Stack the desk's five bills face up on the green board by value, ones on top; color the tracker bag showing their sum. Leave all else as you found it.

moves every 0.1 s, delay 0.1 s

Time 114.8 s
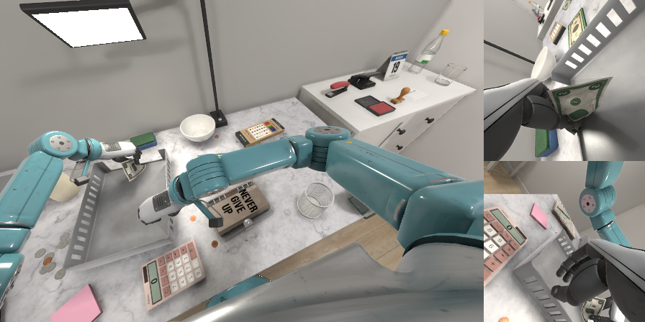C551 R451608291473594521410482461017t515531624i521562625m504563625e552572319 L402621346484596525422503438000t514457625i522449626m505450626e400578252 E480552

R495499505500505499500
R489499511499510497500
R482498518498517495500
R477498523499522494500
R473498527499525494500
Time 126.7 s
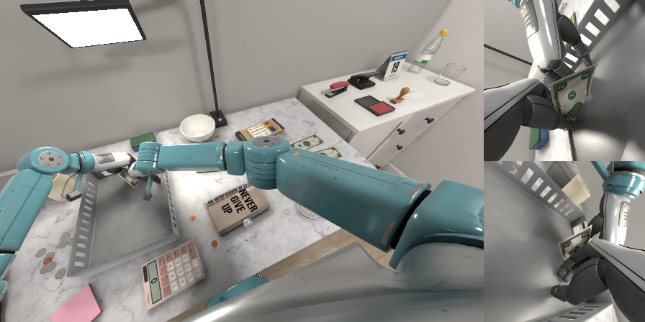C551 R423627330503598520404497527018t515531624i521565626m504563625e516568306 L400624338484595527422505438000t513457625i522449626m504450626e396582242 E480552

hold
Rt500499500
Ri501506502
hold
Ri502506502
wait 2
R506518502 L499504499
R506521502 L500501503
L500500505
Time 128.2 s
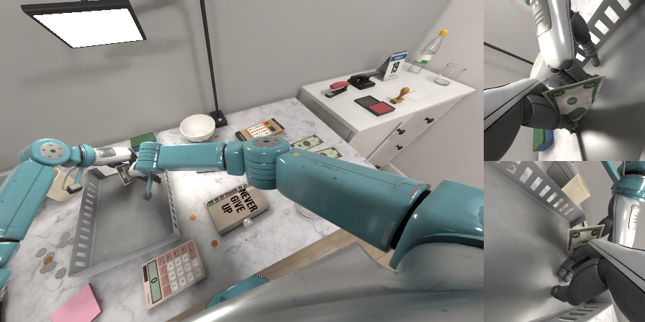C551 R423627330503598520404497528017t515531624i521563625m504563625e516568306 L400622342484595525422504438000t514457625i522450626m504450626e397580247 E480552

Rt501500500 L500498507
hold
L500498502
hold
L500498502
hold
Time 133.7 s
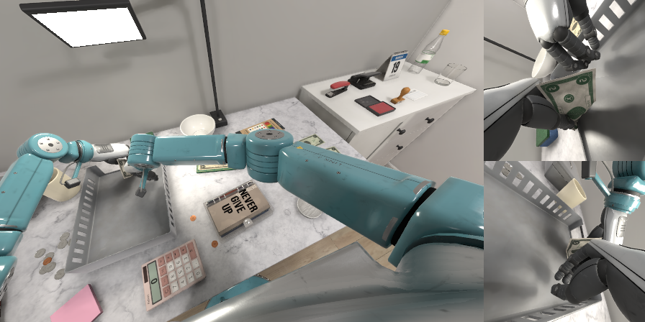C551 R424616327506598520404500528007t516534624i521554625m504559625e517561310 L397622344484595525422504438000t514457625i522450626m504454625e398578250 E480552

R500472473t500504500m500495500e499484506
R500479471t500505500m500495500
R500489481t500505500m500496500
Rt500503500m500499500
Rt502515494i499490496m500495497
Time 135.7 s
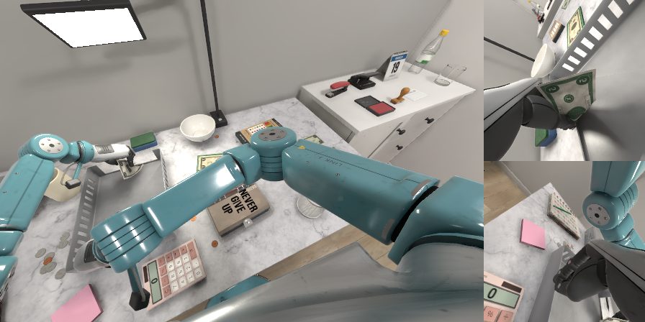C551 R434609267490598518402493481000t513540623i522548625m504550625e520568309 L397622344484596525422503438000t514457625i522450626m504454625e398578251 E480552

R498529499e508529485
R498522505e507519490
R497514508e504508496
R496507510e501501500
R496502509
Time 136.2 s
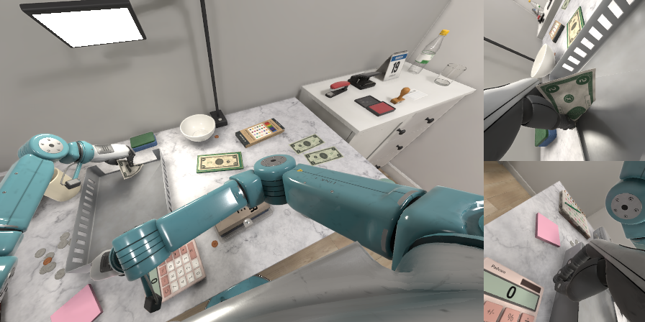C551 R434621266490598518402493479000t513540623i522548625m504550625e523580303 L397622344484596525422503438000t514457625i522450626m504454625e398578251 E480552

R496500510 L500502500
R496500511 L500504500
R496500510 L500505500
R496500509i501502500 L500506500
R496500509 L500506500
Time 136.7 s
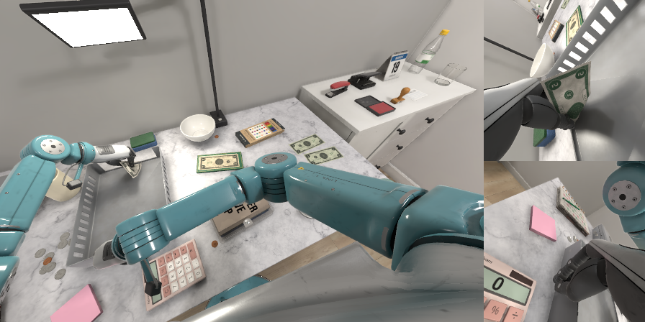C551 R432621270490598518403493479000t513540623i522548625m504550625e523579304 L397623344484595525422503438000t514457625i522450626m504454625e399578251 E480552

R497500508 L500506499
R498500506
L501502498
hold
hold
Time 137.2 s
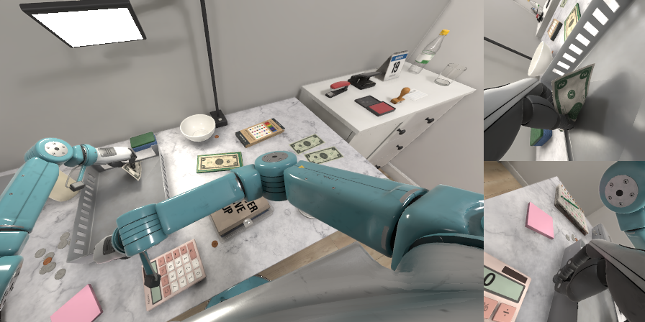C551 R430621273489598517403493478000t513540623i522548625m504549625e523578304 L397626344484595525422504438000t514457625i522449626m504454625e399579251 E480552

hold
hold
R499500504
R498500506
R498500507
R498500507
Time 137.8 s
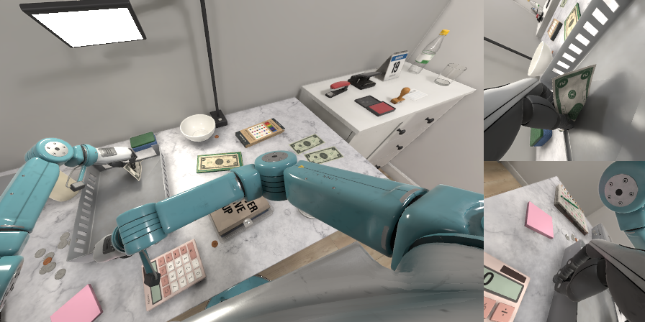C551 R430621273489598517403493478000t513540623i522548625m504549625e523578304 L397626345484595526422504438000t514457625i523449626m504454625e399579251 E480552

R498500508m500501500
R498500508
hold
Ri500502500
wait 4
R498501508
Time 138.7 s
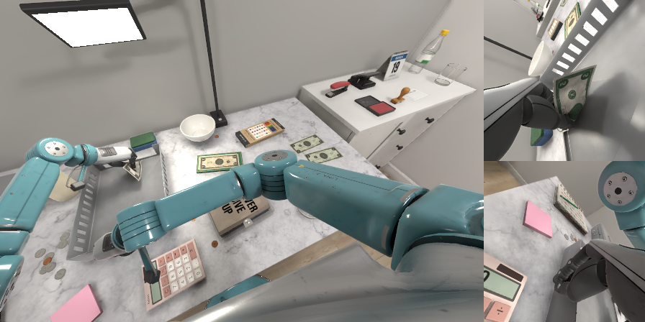C551 R430621274489598517403493478000t513540623i522548625m505549624e523577304 L397626345484595526422504438000t514457625i523449626m504454624e400579251 E480552

R498501510
R498500511
R498500512501502499500
R497501513
R497501513
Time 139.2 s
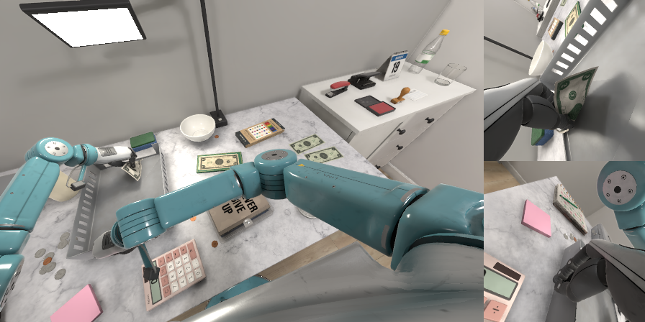C551 R429621275489598517403493477000t513540623i522548625m505548624e523577304 L397626345483595526422504438000t514457625i522449626m504454624e400579251 E480552

R497501514 Li495530483
R498502514
R498502514
hold
hold
Rt500503499m499502501
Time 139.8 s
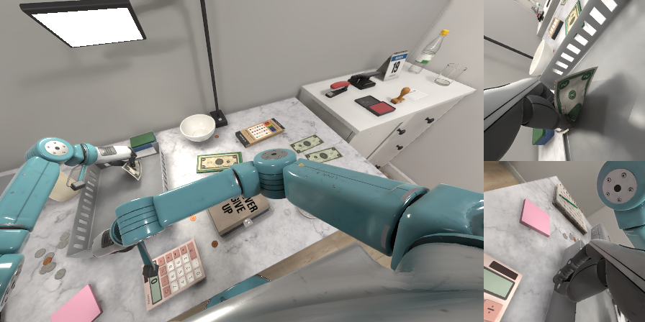C551 R428621276489598517403493477000t513539623i522548625m505548624e522576305 L396625346483595527422504438000t514456625i522449626m504454624e400578251 E480552

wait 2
L504501492
Rt501503499 L505501490
L506501488
L506501488
L505501488
Rt500503499 L505501488
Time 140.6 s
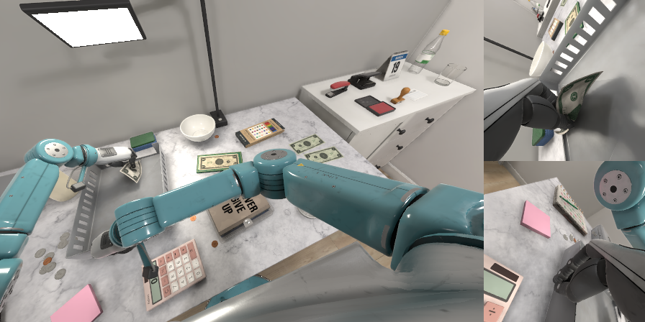C551 R428621275489598517403493476000t514539623i522548625m505547624e522576304 L397625345483595527422504437000t514456625i522448626m504454624e399579250 E480552

L506502487
L506502487
hold
Rt501503499 L505501490
Rm499504502
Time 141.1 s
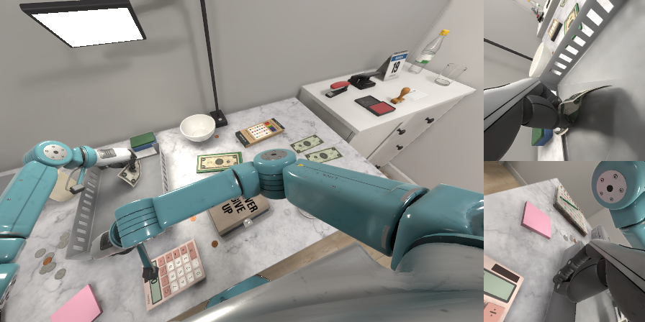C551 R428621274488598517403493476000t514539623i522548625m505547623e522577304 L397625343483595527422504437000t513455625i522448626m504452626e398580248 E480552

hold
hold
hold
hold
hold
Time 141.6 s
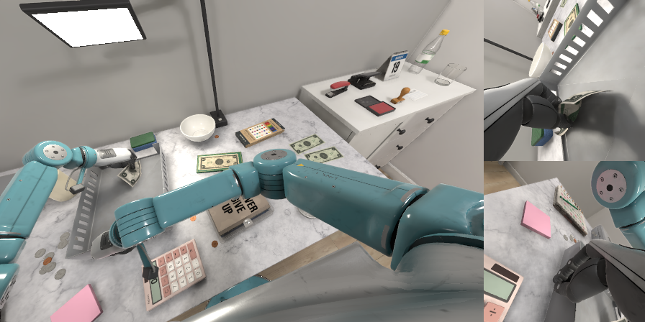C551 R428621274489598517403493476000t514539623i522548625m505547624e522577304 L398625343483595527422504437000t513454624i522449626m503450626e398580248 E480552

hold
hold
Rt501502499
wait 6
Rt500503499
hold
Lm502517490
hold
hold
hold
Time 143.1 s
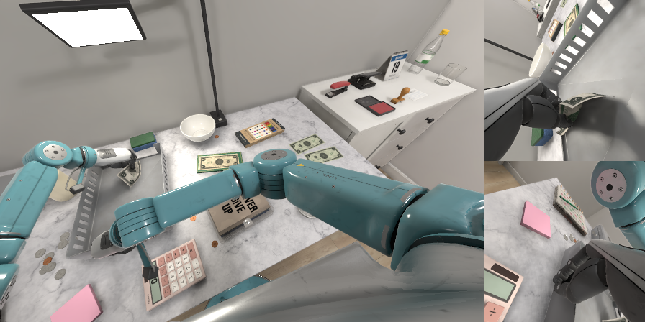C551 R428621275489598517403493476000t514538623i522547625m505547624e522577304 L398625343483595527422504437000t512454624i522449626m503450626e398580248 E480552

hold
hold
hold
hold
hold
hold
hold
Ri500502500
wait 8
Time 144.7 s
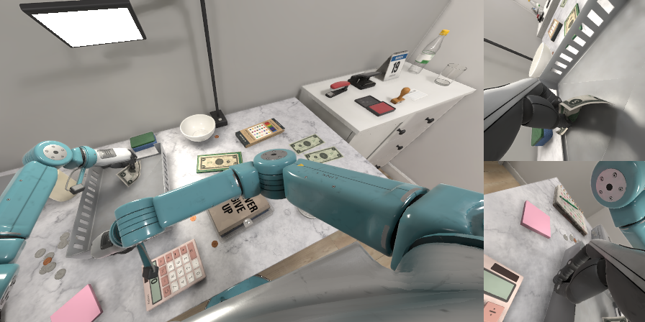C551 R428621275489598517403493476000t514538623i521547624m505547623e522577304 L398625343483595527422504437000t512453624i522449626m503449627e398580248 E480552

hold
Lt509461477
R499502515
R500502512
R502502508
R504502502
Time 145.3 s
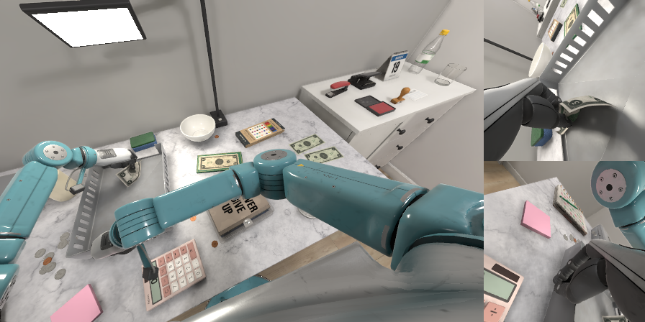C551 R429621274489598517403493477000t514538623i521547624m505547624e522577304 L398625343483595527422504437000t512452624i522449626m503449627e398580248 E480552

R505502497
R505502492m499503501 L503501493
R506501489 L503500493
R506500486 L504500491
R506500486 L504499490
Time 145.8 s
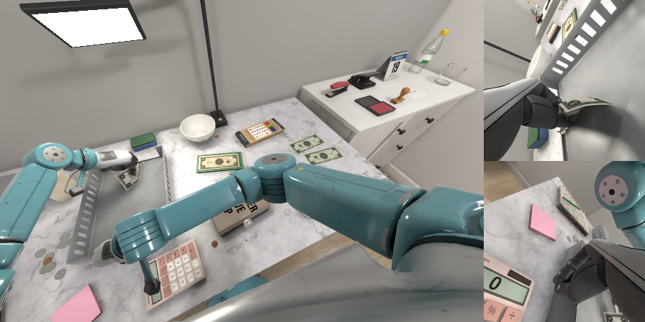C551 R432621270490598519402494479000t513539623i521547624m504550625e523579303 L399626340484595525422503438000t512452624i522449626m504449627e398581246 E480552

R504500488 L504499490
R503500491 L503499491
R502500494m500499500 L502500494
R501500497 L502500497
R501500499 L500500500
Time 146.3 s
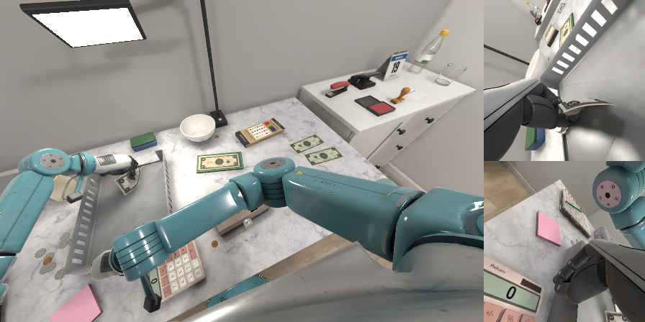C551 R433621265490598518402494479000t513539623i521547624m504550625e523581302 L401625336484596525422503438000t512452624i522450626m504448628e396583241 E480552

L499500502
L499500503
L499500503
L499500502
hold
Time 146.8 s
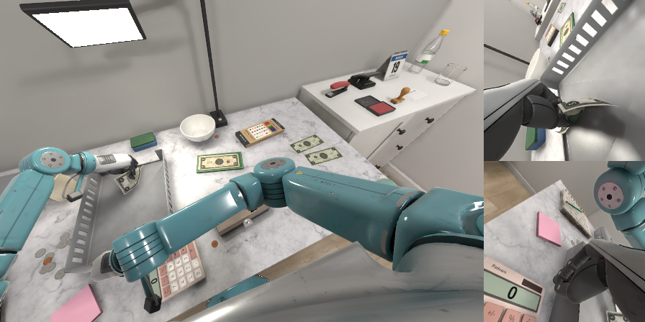C551 R434621265490598518402494479000t513539623i521547624m504550625e523581301 L400625337484596525422503438000t512452624i522450626m504448628e396582242 E480552

hold
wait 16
L500501501m502518489
Lt508469483i496523488m501513492
Lt505493496i498502498m501500496
Lt504516500i499486500m501486498
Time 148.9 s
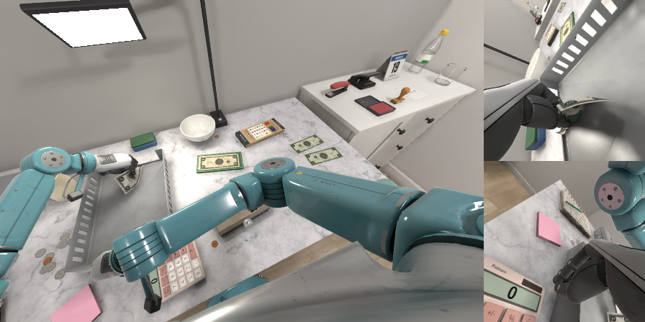C551 R434621265490598518402494479000t513539623i521547624m504550625e523581301 L400626337484596525422503438000t511452624i522450626m502447628e396582243 E480552

Lt505521501i499481501m501485499
Lt505528501i499479499m500486499
Lt502517500i500489499m501492499
Lt500506500i500497499m501497499
Lt499500501i500501501
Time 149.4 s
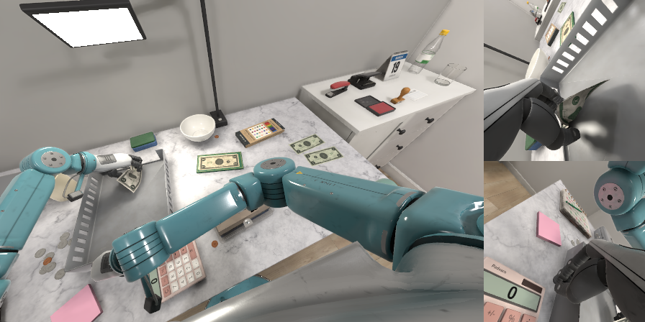C551 R434621265490598518402494479000t513539623i521547625m504550625e523581301 L400626337484596525422503438033t516477624i521429625m504430625e396582243 E480552

Rt502503500 Lt499498501i500502501
hold
Lt500499500
Ri500501500
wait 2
L500499500
L500498500
Ri500502501 L500496500
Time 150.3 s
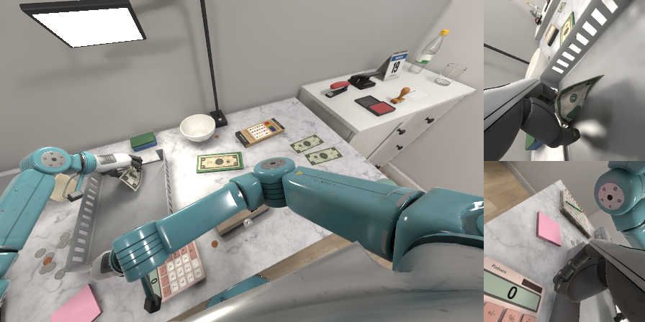C551 R434621265490598518402494479000t513539623i521547624m504550625e523581301 L400626337484596525422503438030t515476625i521431626m504430625e397582243 E480552

Rt501502499 L500494500
L500489500
Rt501502499 L500483500
L498477503500497499500
L494474506501493497500
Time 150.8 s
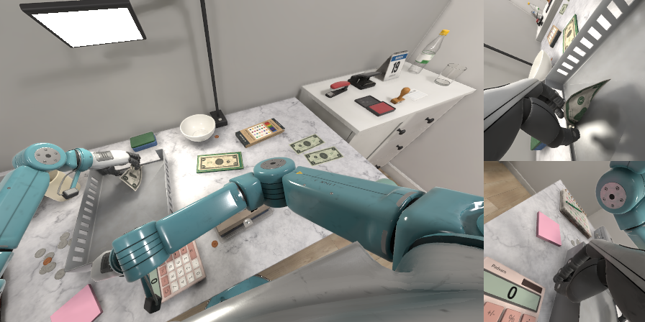C551 R434621265490598518402494479000t513540623i521549625m504550625e523581301 L400620337484596525422504437030t515476625i521431626m504430625e395580243 E480552

L489482512502486495500
Ri500499500 L484493519503479492500
Rt501502500 L482502522503475491500
L482505522504474491500
Rt502503500 L482505522504474491500
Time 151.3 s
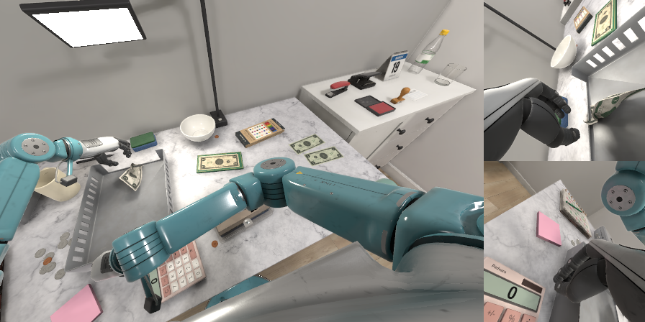C551 R434621265490598518402494479000t513540623i522549625m504550625e523581301 L394614344488596524444513418030t515476625i521431626m504430625e396579245 E480552

Ri500498499 L482506522504475491500
L484505520503478493500
Ri499498499 L488504515503482495500
L493502509502489497500
hold
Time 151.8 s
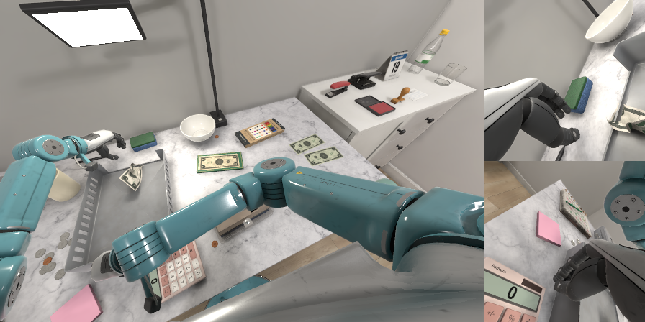C551 R434621265490598518402494479000t514541623i522550625m504550625e523581301 L385616355491596526486524404030t515476625i521431626m504430625e401581251 E480552

L499500501
hold
hold
R500494500 L502500499500504502500
R500485500e496491505 L504500497501511505500
R499472502 L506500495501518508500
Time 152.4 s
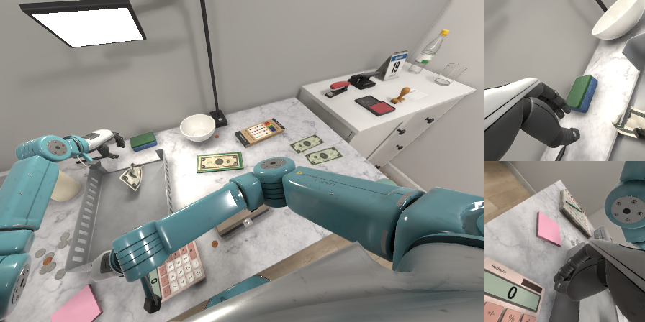C551 R434620265490598518402494479000t514541623i521550625m504550625e522579302 L386617355490596526483524405030t515476625i521431626m504430625e401580251 E480552

R497462506500501500500 L507500494501523510500
R491469518501504500500 L508500493501525511500
R485486533502508500500e494478509 L509501493500526511500
R483502539502509500500e496480509 L508501493500526511500
R484510536502509501500e497491504 L508500494501526511500
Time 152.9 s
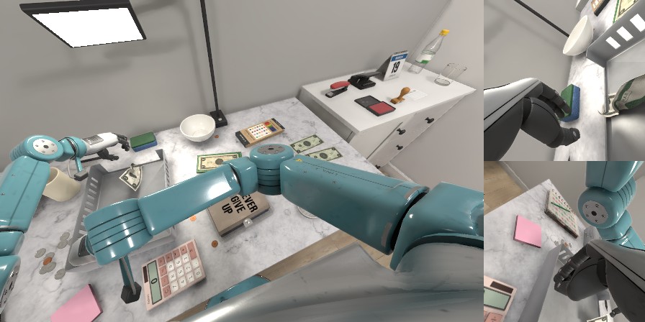C551 R429607275491597521401494487000t514541623i521550625m504550625e519569307 L389617353485593533441519421030t515476625i521431626m504430625e399577251 E480552

R487518528502507501500 L508501493501525511500
R490522521502505501500 L508499493501525511500
R493525517502505501500 L507499494501522510500
R494527514502504501500e500515490 L506500495500518508500
R494525512502503501500 L504501497500511505500
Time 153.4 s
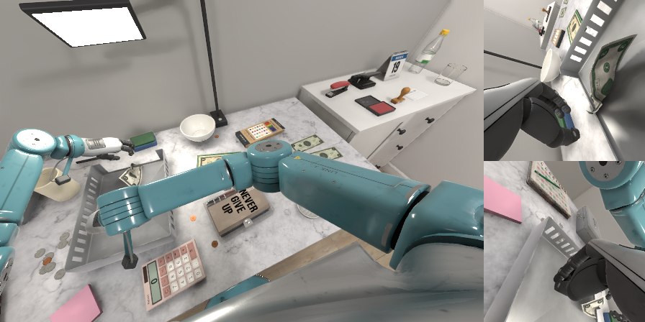C551 R424616287493597524400494497000t514541623i521550625m504550625e518571305 L393616349484590541413506452030t515476625i521431626m504430625e398575253 E480552

R495520510501503500500
R498512506501502500500 L500500500500501500500
R499505502
hold
Rt501502499
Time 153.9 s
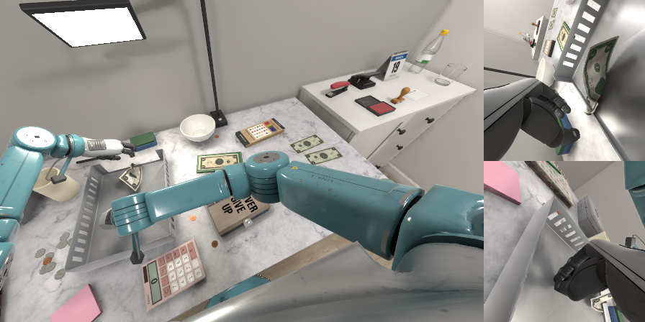C551 R422625291494596527400493501000t514541623i521550625m504550625e518576302 L394617349484589543408503461030t515476625i521431626m504430625e399574255 E480552

Lt500498500i500502500
R500502500 L502503497
R500504500 L504508494t501491498i500506499m500502500
R500505500 L504512493t500499500i500501500
R500505500 L504513493i500499500m500502500
R500505500 L503512495
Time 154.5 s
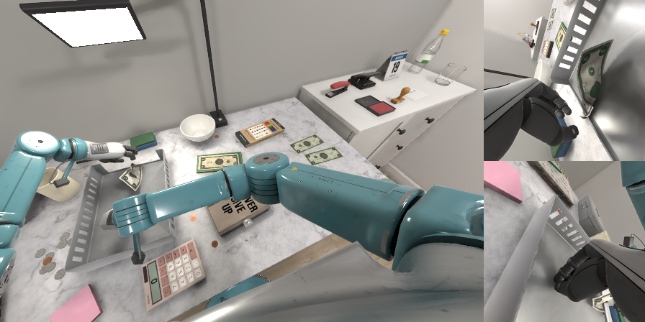C551 R422626291494596527400493501000t514540623i521550625m504550625e518576301 L395619347484589543408503461022t516470624i521435625m504431625e399576252 E480552

R501505500i500499500 L502511497
R501506500 L501508499
hold
hold
hold
